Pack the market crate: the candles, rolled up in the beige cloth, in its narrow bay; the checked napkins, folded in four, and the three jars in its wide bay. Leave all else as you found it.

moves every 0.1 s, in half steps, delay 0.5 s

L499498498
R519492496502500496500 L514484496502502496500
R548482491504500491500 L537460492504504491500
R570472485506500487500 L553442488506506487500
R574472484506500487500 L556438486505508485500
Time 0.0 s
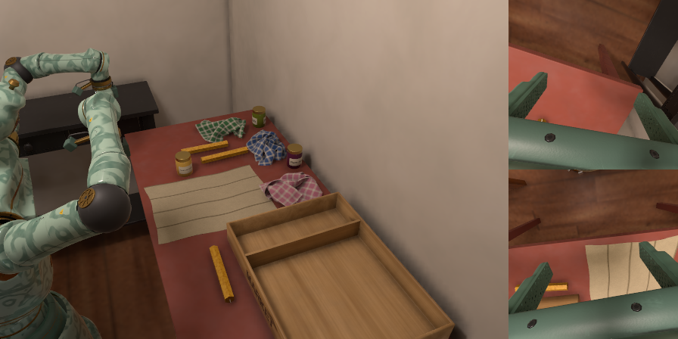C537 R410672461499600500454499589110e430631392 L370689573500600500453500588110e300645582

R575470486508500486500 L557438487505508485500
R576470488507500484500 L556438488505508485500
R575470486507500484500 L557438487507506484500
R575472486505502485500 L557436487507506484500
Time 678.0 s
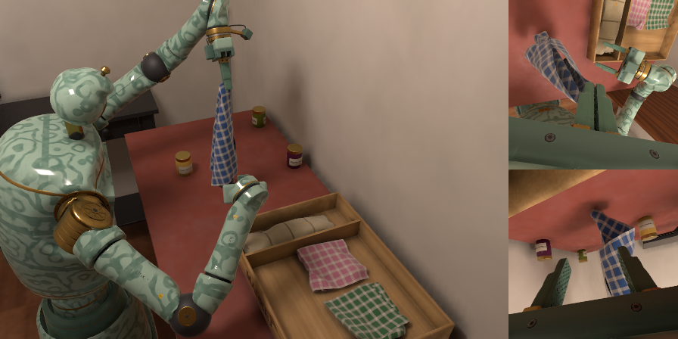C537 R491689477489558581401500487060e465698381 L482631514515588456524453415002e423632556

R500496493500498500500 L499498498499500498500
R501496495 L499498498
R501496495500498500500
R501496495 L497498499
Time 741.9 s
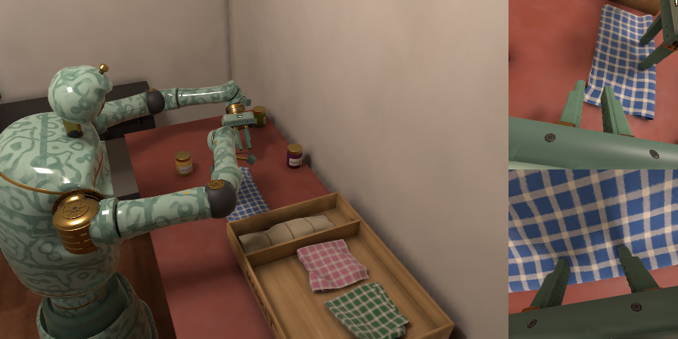C537 R476725510500600500532500405062e478666437 L491709555523563426407493465022e406681592

L500498500
R499506498497500499497
hold
R499506498497500499497
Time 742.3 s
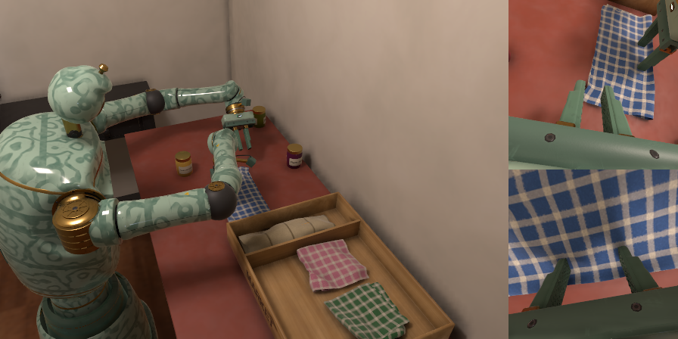C537 R476726510500600501532501405062e478666437 L491709555523563426407493465022e406681592

hold
R499506498500500500497
hold
R499506498497500499497
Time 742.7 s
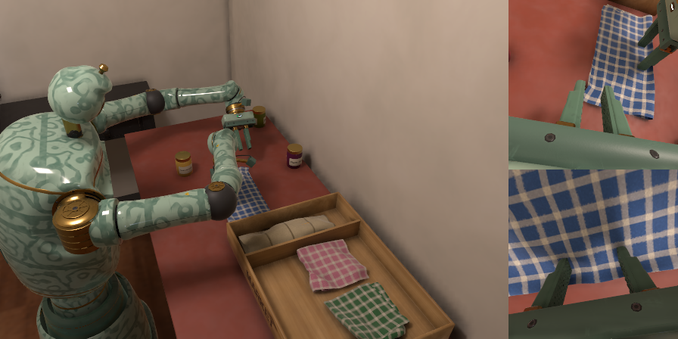C537 R476726510500600500532500405059e478666437 L491709555523563426407493465022e406680592

hold
R499506498499500498497
hold
R501506497498500501497
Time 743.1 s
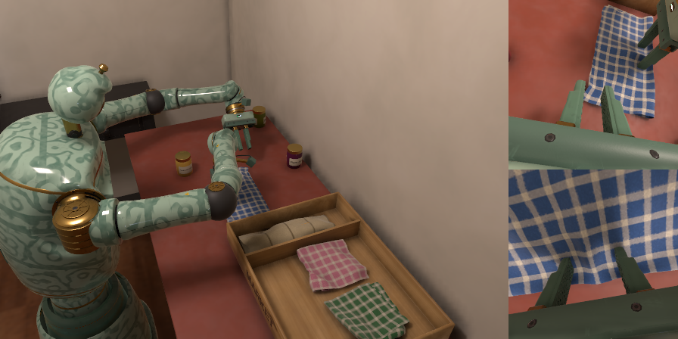C537 R476726510500600501532501405053e478666437 L491709555523563426407493465022e406680592

hold
R499506498497500499497
R499506498499500498500
R499506498499500498497
